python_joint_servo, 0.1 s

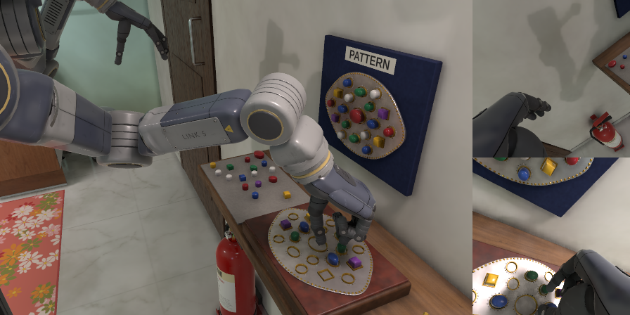R joints -45 56 77 105 -43 -80 -29, 507 -269 58, -8 3 -100, 93 -34 -8, 9, tips 15 29 125, 15 64 125, 6 43 74, -9 40 66, -21 39 59. L joints -89 -66 137 129 80 -107 21, 334 341 232, 0 0 -100, -100 0 0, 96, tips 15 12 123, 21 -106 124, 4 -106 125, -13 -107 122, -28 -104 102. Torso joints 568. Base. Camera 227 -611 424, 31 83 -47, 93 -37 -4
right.servo_j([-0.791, 0.974, 1.349, 1.827, -0.742, -1.397, -0.499])
right.gripper.move(0.009)
right.move_thumb(0.015, 0.029, 0.125)
right.move_index(0.015, 0.064, 0.125)
right.move_middle(0.006, 0.043, 0.074)
right.move_ring(-0.009, 0.040, 0.066)
right.move_little(-0.021, 0.039, 0.059)
left.servo_j([-1.553, -1.157, 2.392, 2.255, 1.400, -1.868, 0.365])
left.gripper.move(0.096)
left.move_thumb(0.015, 0.012, 0.123)
left.move_index(0.021, -0.106, 0.124)
left.move_middle(0.004, -0.106, 0.125)
left.move_ring(-0.013, -0.107, 0.122)
left.move_little(-0.028, -0.104, 0.102)
torso.move(0.568)
base.move(0.000, 0.000, 0.000)

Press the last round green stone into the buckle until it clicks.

right.servo_j([-0.794, 0.956, 1.364, 1.815, -0.724, -1.380, -0.494])
right.gripper.move(0.010)
right.move_index(0.015, 0.064, 0.126)
right.move_middle(0.006, 0.044, 0.074)
right.move_little(-0.021, 0.039, 0.058)
left.servo_j([-1.556, -1.159, 2.390, 2.254, 1.398, -1.867, 0.366])
